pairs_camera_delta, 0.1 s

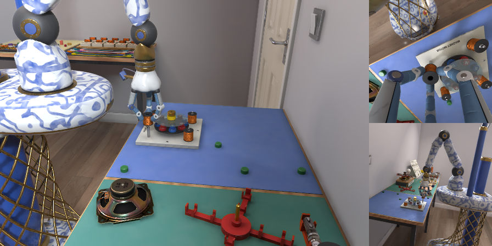R -116 -24 921, -1 90 44, 88 -20 44, 27, tips 0 -21 146, 18 11 146, -19 11 146. Base. Camera 471, 1 -90 -44

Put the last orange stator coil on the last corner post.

position x=-1 y=+6 z=+3 rotation rx=+0.0 ry=+0.1 rz=+0.0 grip=-15 thumb thumb_x=+0 thumb_y=+15 thumb_z=-7 index index_x=-18 index_y=-12 index_z=-10 middle middle_x=+19 middle_y=-10 middle_z=-10 | base forward=+0 left=+0 turn_left=+0.0
